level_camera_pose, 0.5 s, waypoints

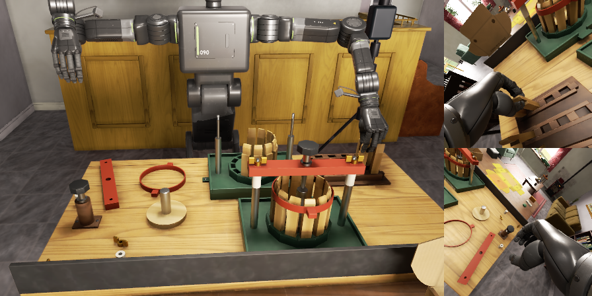R -436 297 1032, 0 100 0, 32 0 -95, 30, tips 15 24 124, 21 69 125, 4 69 125, -12 70 122, -28 72 109. L 491 547 1050, 0 100 0, -7 0 100, 4, tips 15 -37 124, 24 -55 126, 7 -56 125, -10 -40 62, -21 -40 56. Base. Camera 674, 0 46 89, 100 0 0
R391574508500600500532500405030t500500500i500500500m500500500r500500500l500500500 L623637512500600500493500600004t500500500i500500500m500500500r500500500l500500500 B500500500

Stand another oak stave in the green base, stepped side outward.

Ri500499500 L615620514500600500489500599000t502485495i498509496m499506497r500499496l500500497
